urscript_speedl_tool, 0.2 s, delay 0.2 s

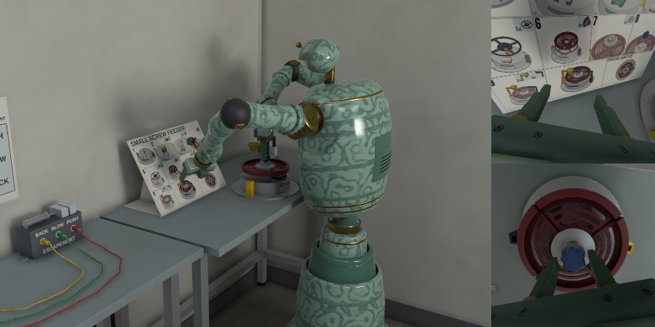R 80 640 2214, 0 100 -1, -23 -1 -97, 47. L -202 660 1998, -38 68 63, 86 1 51, 70. Base. Camera 784, 0 29 96, 100 0 0

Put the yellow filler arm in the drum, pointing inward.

speedl(in_tool([0.002, 0.000, -0.001, 0.01, 0.00, 0.00]), a=5) # right
rq_move(227) # right
speedl(in_tool([0.000, 0.000, 0.000, 0.00, 0.00, 0.00]), a=5) # left
rq_move(92) # left
set_base([0.000, 0.000, 0.00])
